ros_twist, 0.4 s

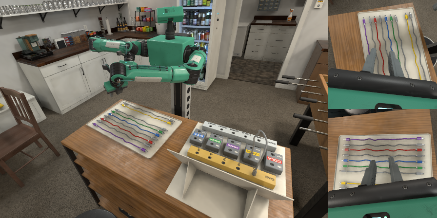R 543 -55 326, 60 10 -79, 17 -99 0, 27. L 707 25 327, -20 -58 -79, -94 33 -1, 27. Base. Camera 1220 721 775, -67 -47 -57, -55 84 -5

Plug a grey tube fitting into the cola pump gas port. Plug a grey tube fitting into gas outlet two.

right_twist: {linear: {x: 0.000, y: 0.001, z: 0.000}, angular: {x: 0.00, y: 0.00, z: 0.00}}
right_gripper: {position: 0.027}
left_twist: {linear: {x: -0.002, y: 0.001, z: 0.000}, angular: {x: 0.00, y: 0.00, z: 0.00}}
left_gripper: {position: 0.027}
cmd_vel: {linear: {x: 0.002, y: -0.032}, angular: {z: -0.002}}
